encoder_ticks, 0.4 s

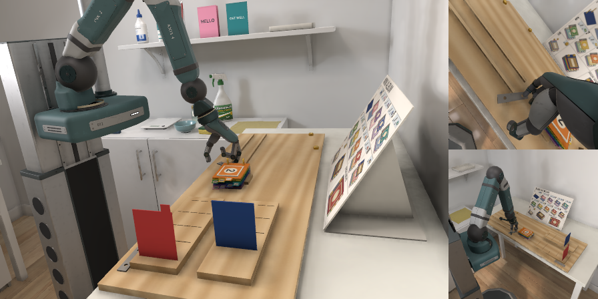R joints -27 35 133 -10 0, 405 197 37, -22 -11 -97, 86 45 -24, 42, tips 15 6 121, 14 83 122, 6 44 74. Torso joints 723. Base. Camera 992 -649 414, -53 79 -31, 84 53 -9
1735,2442,3557,1933,2049,42,15,6,121,14,83,122,6,44,74,723,0,0,2048

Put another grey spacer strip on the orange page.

1747,2468,3490,1977,2049,49,14,6,121,14,96,122,6,44,74,723,0,0,2048
